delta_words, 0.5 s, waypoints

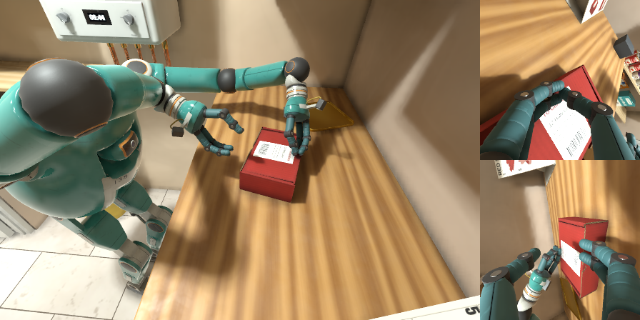R -18 348 469, 86 40 -30, -38 91 13, 59, tips 0 -39 145, 12 37 147, -12 38 147. L 164 400 494, -2 67 -74, -72 -53 -46, 0, tips 0 7 144, 12 -2 146, -12 -3 145. Base. Camera 492, 1 66 75, 100 -1 0

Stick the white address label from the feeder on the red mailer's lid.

R left 11 up 8 near 19 tipaway 0 open 1t500500500i500500500m500501500 L up 3 tipaway 0t500499500i500500500m500498501 B500500500
